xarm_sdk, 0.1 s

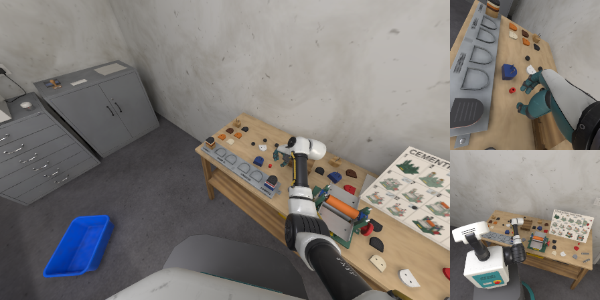R 593 -178 89, -2 0 -100, 83 56 -1, 29, tips 15 26 124, 23 69 125, 6 70 125, -10 40 65, -21 39 59. Base. Camera 71 12 727, 65 13 -75, 19 -98 0
arm.set_servo_cartesian([593.4, -178.1, 89.3, -179.3, -0.6, 124.1])
arm.set_gripper_position(255)
arm.move_thumb(15.3, 25.9, 123.7)
arm.move_index(23.3, 69.1, 125.0)
arm.move_middle(6.2, 70.3, 124.9)
arm.move_ring(-9.9, 40.1, 65.3)
arm.move_little(-21.4, 39.4, 59.2)
base.move(0.0, 0.0, 0.0)

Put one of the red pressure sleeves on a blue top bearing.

arm.set_servo_cartesian([611.4, -160.5, 78.5, -179.5, 0.0, 121.1])
arm.set_gripper_position(236)
arm.move_thumb(15.3, 22.9, 123.7)
arm.move_index(23.3, 70.1, 125.0)
arm.move_middle(6.2, 70.3, 125.9)
arm.move_ring(-9.9, 40.1, 66.3)
arm.move_little(-21.4, 39.4, 60.2)
base.move(0.1, 0.1, 0.0)
